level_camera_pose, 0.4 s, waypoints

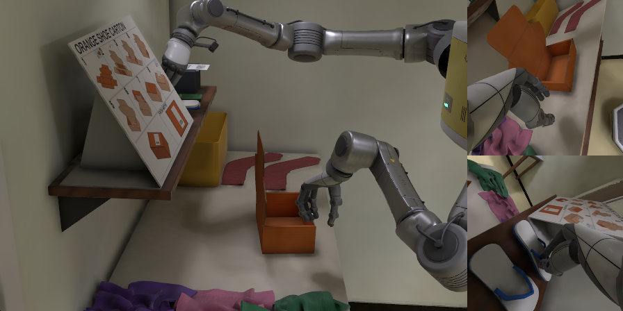R -184 372 1447, -48 88 -2, 5 0 -100, 0, tips 17 42 134, 19 59 136, 7 49 67, -11 46 60. L 232 644 1275, 6 100 -6, 67 -9 -74, 40, tips 14 -23 134, 25 -79 135, 7 -78 135, -11 -79 132. Base. Camera 803, 0 35 94, 100 -1 0
R454593612452588498505500400000t500500500i500500500m500500500r500500500 L558661569506600494567491426040t500500500i500500500m500500500r500500500 B500500500

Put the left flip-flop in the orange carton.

R455587612452588498505500400000t501513495i501485494m500500501 L558661569506600493567491426040
